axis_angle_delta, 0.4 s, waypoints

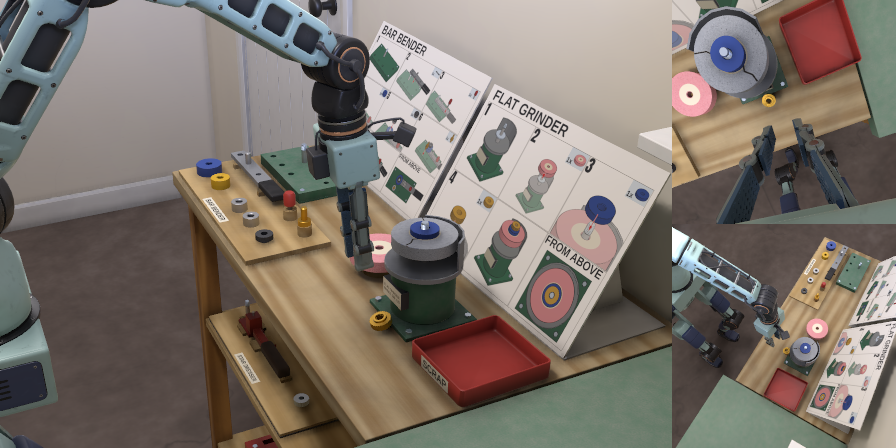R 536 -34 161, 10 -1 -99, -11 -99 0, 30. Base. Camera 47 -1066 798, 36 81 -46, 91 -41 -2

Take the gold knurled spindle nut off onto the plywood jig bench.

position: 1.0 1.1 -5.2; rotation: -0.10 -0.99 0.05 18.6; gripper: 3.9
base: 0.0 0.0 0.0
